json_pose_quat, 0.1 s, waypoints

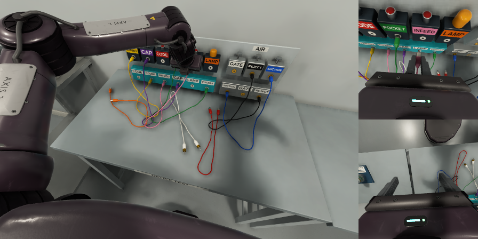R 344 -385 381, 0 0 -100, 0 100 0, 110. L 696 116 201, 64 0 -77, -1 -100 0, 13. Base. Head 14 52. Camera 128 16 583, 60 15 -79, 24 -97 0
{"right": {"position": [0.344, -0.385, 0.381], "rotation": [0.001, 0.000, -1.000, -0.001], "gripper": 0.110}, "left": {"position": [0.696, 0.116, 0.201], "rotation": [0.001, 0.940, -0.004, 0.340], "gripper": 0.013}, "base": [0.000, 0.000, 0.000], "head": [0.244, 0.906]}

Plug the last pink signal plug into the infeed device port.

{"left": {"position": [0.723, 0.106, 0.187], "rotation": [0.003, 0.940, -0.005, 0.342], "gripper": 0.000}, "head": [0.227, 0.906]}
